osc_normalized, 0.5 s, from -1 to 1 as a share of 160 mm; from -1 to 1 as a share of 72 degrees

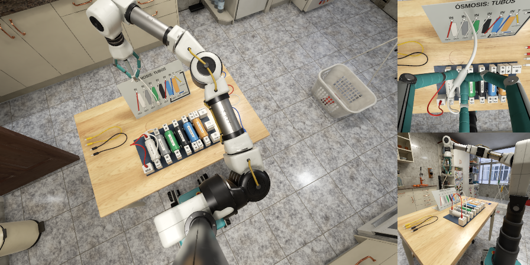R 661 0 437, 0 0 -100, -55 -84 0, 9, tips 0 -17 199, 6 5 197, -6 5 197. Base. Camera 48 -29 1122, 32 -16 -93, -44 -90 0

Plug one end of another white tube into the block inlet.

[-0.150, -0.186, -0.033, 0.002, -0.004, 0.469, 1.00, 0.000, 0.000, 0.000, 0.000, 0.000, 0.000, 0.000, 0.000, 0.000, 0.000, 0.000, 0.000]
